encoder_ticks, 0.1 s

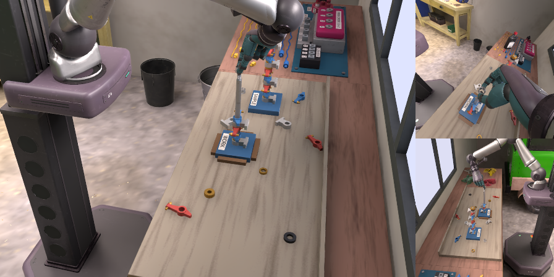R joints 24 45 38 79 11 84 -87, 479 94 296, -37 -7 -93, -20 98 0, 7, tips 15 31 124, 16 61 125, 6 45 63, -10 43 56, -22 41 51. Torso joints 705. Base. Camera 661 -987 864, -20 78 -59, 97 24 0
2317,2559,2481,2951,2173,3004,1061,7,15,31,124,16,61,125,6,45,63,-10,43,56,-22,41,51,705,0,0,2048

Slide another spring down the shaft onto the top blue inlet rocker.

2313,2572,2476,2958,2166,2988,1056,0,16,40,121,17,52,123,6,45,63,-10,43,56,-22,41,51,705,0,0,2048
